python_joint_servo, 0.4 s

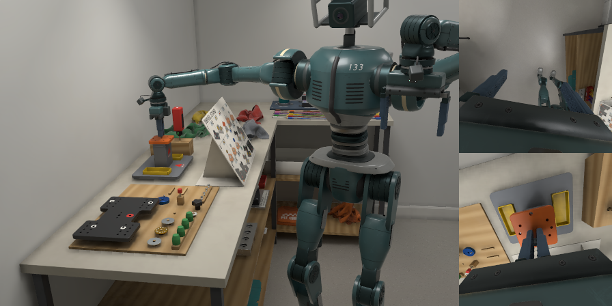R joints 107 107 -107 68 86 -87 26, 206 -732 165, 0 0 -100, -90 -44 0, 7. L joints 131 51 -116 86 -66 99 -149, 476 325 392, 0 0 -100, 0 -100 0, 110. Torso joints 490. Base. Camera 1488 565 673, -76 -56 -32, -58 81 -4
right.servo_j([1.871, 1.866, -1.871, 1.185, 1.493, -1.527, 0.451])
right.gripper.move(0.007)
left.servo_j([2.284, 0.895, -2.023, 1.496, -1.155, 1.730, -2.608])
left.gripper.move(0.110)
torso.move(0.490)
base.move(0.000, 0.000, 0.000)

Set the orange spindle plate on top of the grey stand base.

right.servo_j([1.870, 1.867, -1.872, 1.187, 1.493, -1.525, 0.451])
right.gripper.move(0.024)
